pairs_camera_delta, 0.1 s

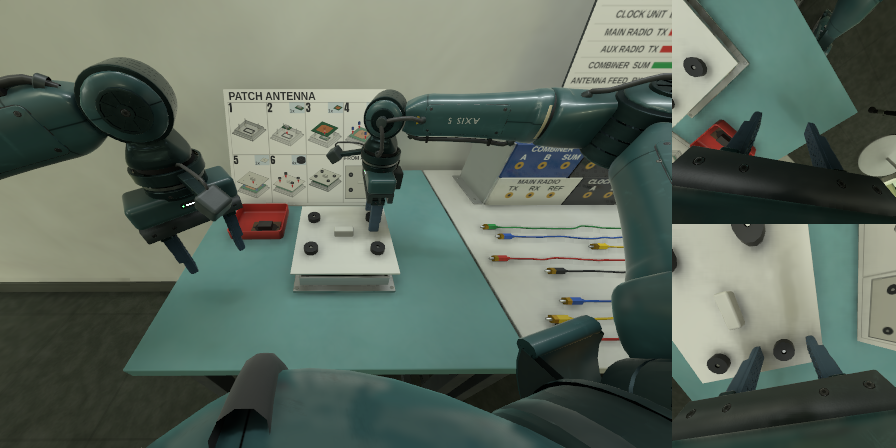R 80 -20 495, 0 74 67, 1 -67 74, 60. L -184 43 343, 0 74 67, -78 42 -47, 60. Base. Head -16 42. Camera 1194, 0 -74 -67

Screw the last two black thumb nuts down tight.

R: position x=+0 y=-4 z=-4 rotation rx=+0.0 ry=-0.1 rz=-0.1 | base forward=+0 left=+0 turn_left=+0.0 | head pan=+0.1 tilt=+0.0
